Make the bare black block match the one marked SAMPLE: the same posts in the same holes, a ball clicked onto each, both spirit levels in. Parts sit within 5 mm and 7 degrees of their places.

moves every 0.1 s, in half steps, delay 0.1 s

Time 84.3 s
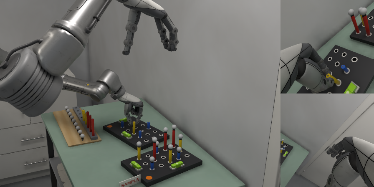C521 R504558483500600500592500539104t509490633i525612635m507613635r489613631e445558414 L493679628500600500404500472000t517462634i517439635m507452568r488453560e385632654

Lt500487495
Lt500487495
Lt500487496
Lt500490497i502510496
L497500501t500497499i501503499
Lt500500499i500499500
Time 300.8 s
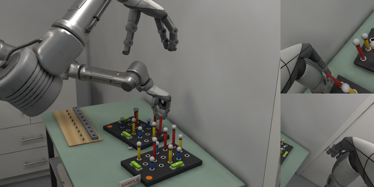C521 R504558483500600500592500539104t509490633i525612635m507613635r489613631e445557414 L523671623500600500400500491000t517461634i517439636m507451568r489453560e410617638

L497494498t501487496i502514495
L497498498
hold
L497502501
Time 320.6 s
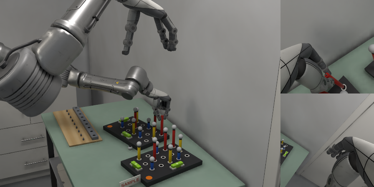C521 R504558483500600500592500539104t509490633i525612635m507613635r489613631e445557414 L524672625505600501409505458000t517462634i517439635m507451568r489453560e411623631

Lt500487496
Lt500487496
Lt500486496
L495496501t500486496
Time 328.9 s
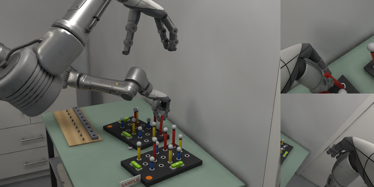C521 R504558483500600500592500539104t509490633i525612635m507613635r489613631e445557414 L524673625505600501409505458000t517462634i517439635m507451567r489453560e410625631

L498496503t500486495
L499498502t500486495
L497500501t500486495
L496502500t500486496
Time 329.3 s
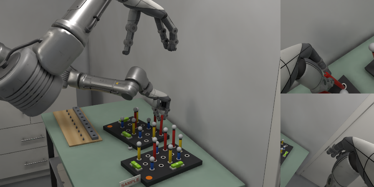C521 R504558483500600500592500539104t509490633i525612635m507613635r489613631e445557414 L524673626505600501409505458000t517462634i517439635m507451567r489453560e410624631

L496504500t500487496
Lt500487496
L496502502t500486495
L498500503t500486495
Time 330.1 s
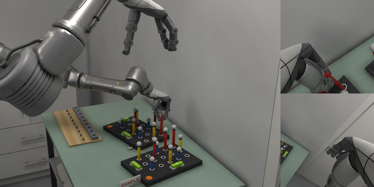C521 R504558483500600500592500539104t509490633i525612635m507613635r489613631e445557414 L524673626505600501409505458000t517462634i517439635m507451567r489453560e410624631

L498500499t500486495
Lt500486495
L495502501t500486495
L497502501t500486496
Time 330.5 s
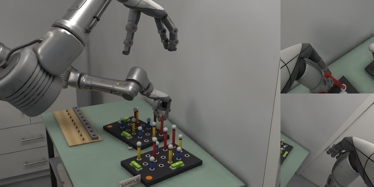C521 R504558483500600500592500539104t509490633i525612635m507613635r489613631e445557414 L525673625505600501409505458001t517462634i517439635m507451567r489453560e410624630

L497502501t500486496
L497502501t500486496
L497502501t500486495
L497502501t500486495
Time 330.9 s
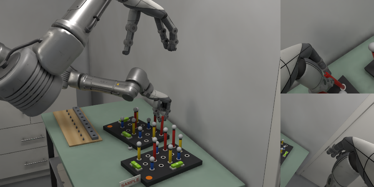C521 R504558483500600500592500539104t509490633i525612635m507613635r489613631e445557414 L525674625505600501409505458001t516462634i517439635m507451567r489453560e410625630

L497502501500500500500t500486495
L497504501t500486495
L497502501501500503500t500486495
L496502500t500486496
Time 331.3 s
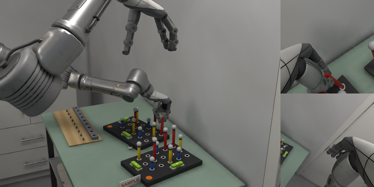C521 R504558483500600500592500539104t509490633i525612635m507613635r489613631e444557414 L525675625505600501409505458000t517462634i517439635m507451567r489453560e411625629

L497502501t500486496
L496504502t500486496
L496502502t500486495
L495504501t500486495
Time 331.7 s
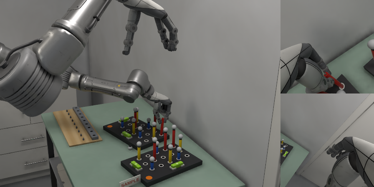C521 R504558483500600500592500539104t509490633i525612635m507613635r489613631e445557414 L525676625503600501409504458001t516462634i517439635m507451567r489453560e411624628

Lt500486495
L497502501t500487495
Lt500486495
L497504501t500486495
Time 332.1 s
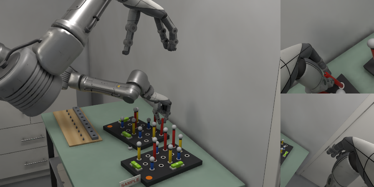C521 R504558483500600500592500539104t509490633i525612635m507613635r489613631e445557414 L525677625504600501409504458000t517462634i517439635m507451567r489453560e411625628

Lt500486496
L496506502499500502500t500486496
L496504502t500486496
Lt500486495
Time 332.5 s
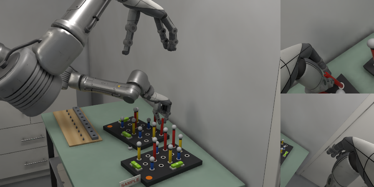C521 R504558483500600500592500539104t509490633i525612635m507613635r489613631e445557414 L525677625503600501409503458001t516462634i517439635m507451567r489453560e411625628

L497498501t500486495
Lt500486495
Lt500486495
Lt500486495
L496500502t500486495
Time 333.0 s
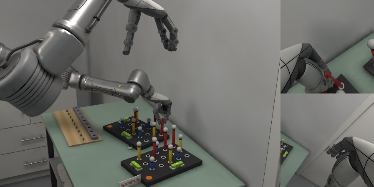C521 R504558483500600500592500539104t509490633i525612635m507613635r489613631e445557414 L525677625503600501409503458001t516462634i517440635m507451567r489453560e411624628

L495500501t500486495
L492500498t500486495
L490500496t500486495
Lt500486496
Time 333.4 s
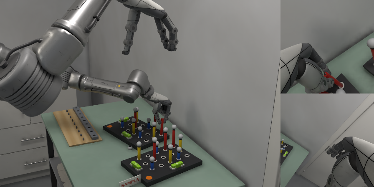C521 R504558483500600500592500539104t509490633i525612635m507613635r489613631e445557414 L524677625503600501409503458001t517462634i517439635m507451567r489453560e411625628

Lt500486496
Lt500486495
Lt500486495
Lt500491497i502508497
Lt500498500i500502500
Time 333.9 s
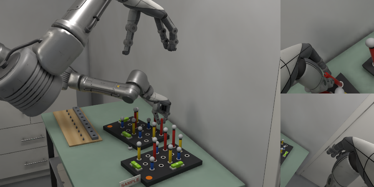C521 R504558483500600500592500539104t509490633i525612635m507613635r489613631e445557414 L524677625503600501409503458001t516462634i517440635m507451567r489453560e411625629

L496502500t500501500i500499500
L496500500
Lt500501500i500499500
L496494502i500499500
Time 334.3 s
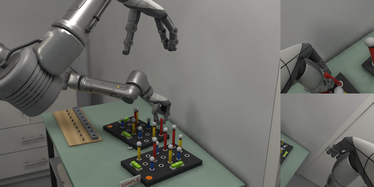C521 R504558483500600500592500539104t509490633i525612635m507613635r489613631e445557414 L524677625503600501409503458003t516464634i517438636m507451567r489453560e411625629

L496488502t499503500i499496500
L497474501t499507500i499491500m500501505r500502504
L494460499t499507500i499491500r500503507
L487448494500504500500t499504500m500501508r501503507
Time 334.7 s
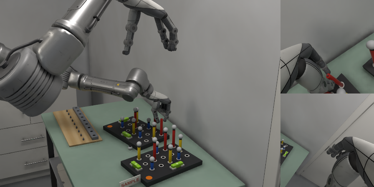C521 R504558483500600500592500539104t509490633i525612635m507613635r489613631e445557414 L524674625503600501409503458011t515469634i517432636m507452570r489454563e411625629

L472450485500508500500t500501500r500501506
L446466469500510500500m499499504r500500504
L426486457499512502500m499500502r500500503e459528536
L415506451499514502500m500500502e454534533
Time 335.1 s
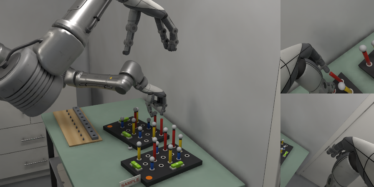C521 R504558483500600500592500539104t509490633i525612635m507613635r489613631e444557414 L516665620504600501407504463015t515471634i516427636m507452576r489456570e407626635

L413520447498516503500m500500502
L413532447500516504500m500500502
L415540448500514504500m500500502
L418548450498514503500
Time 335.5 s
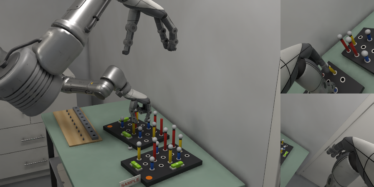C521 R504558483500600500592500539104t509490633i525612635m507613635r489613631e444557413 L500669610503600501404503472015t515471634i516427636m507453578r489456571e395634642

L425554454498516503500e454538507
L437562461498514503500e460532504
L452560471498512503500
L472548485499508502500
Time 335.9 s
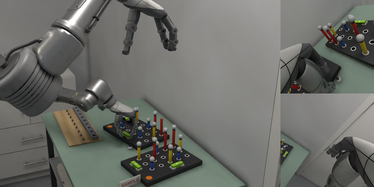C521 R504558483500600500592500539104t509490633i525612635m507613635r489613631e445557414 L484682600501600500401501483015t515471634i516427636m507453580r489456571e385643643

L489530495
L496514500
hold
hold
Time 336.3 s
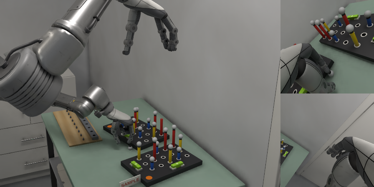C521 R504558483500600500592500539104t509490633i525612635m507613635r489613631e445557414 L482688598501600500401501486015t515471634i516427636m507453580r489456571e381646643

L498496499509512496500
L498494499519522493500t500501500i500499500
L501494498524526491500
L503496499524526491500
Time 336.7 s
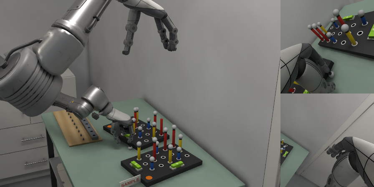C521 R504558483500600500592500539104t509490633i525612635m507613635r489613631e445557414 L482687598504600507400504494015t515471634i516427636m507453580r489456571e382645644

L503498499522526490500
L503498499522526490500
L502500501522526490500
L502502501522526490500
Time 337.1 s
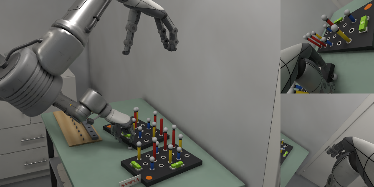C521 R504558483500600500592500539104t509490633i525612635m507613635r489613631e445557414 L484687599513597523402510515016t515472634i516426636m507453580r489456571e382643646

L500502500522526490500
L501502498522526490500
L503502499522526490500e506482513
L502504501524526491500
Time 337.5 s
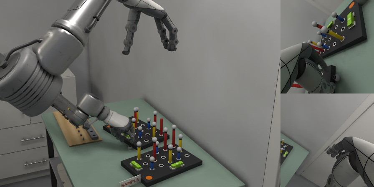C521 R504558483500600500592500539104t509490633i525612635m507613635r489613631e445557414 L485687599527589536408512538016t515472634i516426636m507453580r489456571e382641648

L501504503523526493500
L502504501521528492500
L501504503522528490500
L499506502522526490500
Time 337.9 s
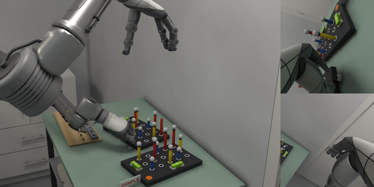C521 R504558483500600500592500539104t509490633i525612635m507613635r489613631e445557414 L487688599540580545419509557016t515472634i516426636m507453580r489456571e383637651

L499508502522526490500
L499508502522526490500
L499508502521524492500
L496506502518520494500
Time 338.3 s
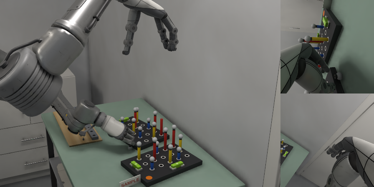C521 R504558483500600500592500539104t509490633i525612635m507613635r489613631e445557414 L488689600555568548431503573016t515472634i516426636m507453580r489456571e382636653

L496502502509512496500
hold
hold
L497514498
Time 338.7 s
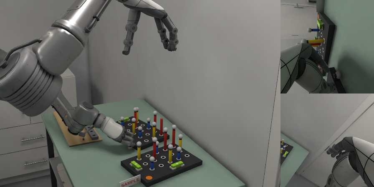C521 R504558483500600500592500539104t509490633i525612635m507613635r489613631e445557414 L488690600560564548437500578016t515472634i516426636m507453580r489456571e382635654

L498530496
L498532496
L497520501
L497508501
